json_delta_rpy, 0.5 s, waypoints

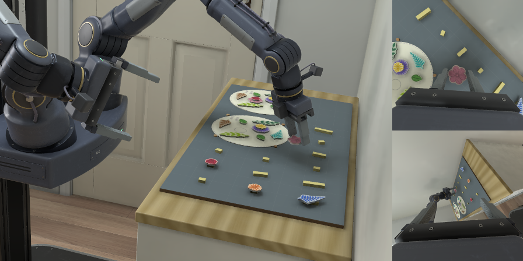R 371 -344 247, 66 63 -42, -30 -29 -91, 110. L 643 83 72, 28 24 -93, 65 -76 0, 47. Base. Camera 724 -1320 653, -22 89 -39, 96 27 8

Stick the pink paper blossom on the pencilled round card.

{"right": {"position": {"x": 0.1, "y": 0.0, "z": 0.0}, "rotation": {"roll": -0.1, "pitch": 0.0, "yaw": 0.0}}, "left": {"position": {"x": -93.8, "y": 63.2, "z": 2.4}, "rotation": {"roll": 0.1, "pitch": 0.2, "yaw": -0.1}}}
